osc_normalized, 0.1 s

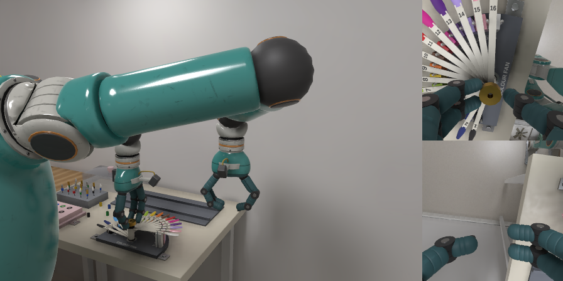R 325 -438 127, -2 -1 -100, -1 100 -1, 30, tips 0 -24 130, 12 23 131, -12 23 130. L 305 -182 71, 0 1 -100, -100 3 0, 24, tips 0 21 145, 12 -20 146, -12 -20 147. Base. Camera -401 -586 474, 94 25 -23, 26 -96 1

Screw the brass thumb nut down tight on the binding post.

[0.000, 0.000, 0.000, 0.000, 0.000, 0.000, 0.52, 0.000, 0.000, 0.000, 0.000, 0.000, 0.000, 0.000, 0.000, 0.000, 0.001, -0.004, 0.000, -0.001, -0.006, 0.325, 0.60, 0.000, 0.000, 0.000, 0.000, 0.000, 0.000, 0.000, 0.000, 0.000, 0.000, 0.000, 0.000]
